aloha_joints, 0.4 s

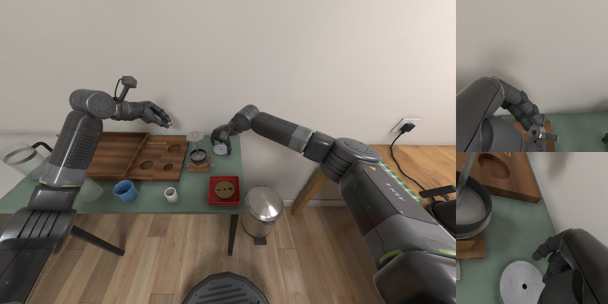R joints 84 26 -80 72 75 -53 3, 639 -62 22, 1 1 -100, 73 68 1, 55, tips 15 -1 125, 15 94 126, 6 44 74, -10 40 66, -21 39 60. L joints 64 27 -27 84 54 -75 45, 656 144 161, 5 -61 -79, -100 -8 0, 14, tips 14 -32 125, 23 -60 125, 6 -62 126, -11 -43 56, -22 -42 51. Torso joints 212. Base. Camera 141 -12 499, 69 -12 -71, -15 -99 2
[1.121, 0.470, -0.469, 1.469, 0.946, -1.311, 0.788, 0.14, 0.014, -0.032, 0.125, 0.023, -0.060, 0.125, 0.006, -0.062, 0.126, -0.011, -0.043, 0.056, -0.022, -0.042, 0.051, 1.460, 0.451, -1.391, 1.261, 1.317, -0.917, 0.049, 0.58, 0.015, -0.001, 0.125, 0.015, 0.094, 0.126, 0.006, 0.044, 0.074, -0.010, 0.040, 0.066, -0.021, 0.039, 0.060, 0.212, 0.000, 0.000, 0.000]

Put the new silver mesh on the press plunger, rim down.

[1.121, 0.470, -0.469, 1.468, 0.947, -1.311, 0.787, 0.00, 0.014, -0.040, 0.123, 0.023, -0.057, 0.124, 0.006, -0.058, 0.123, -0.011, -0.043, 0.056, -0.022, -0.042, 0.052, 1.446, 0.447, -1.393, 1.251, 1.311, -0.903, 0.043, 0.53, 0.015, 0.001, 0.124, 0.015, 0.095, 0.125, 0.006, 0.043, 0.075, -0.010, 0.040, 0.067, -0.022, 0.039, 0.060, 0.212, 0.000, 0.000, 0.000]
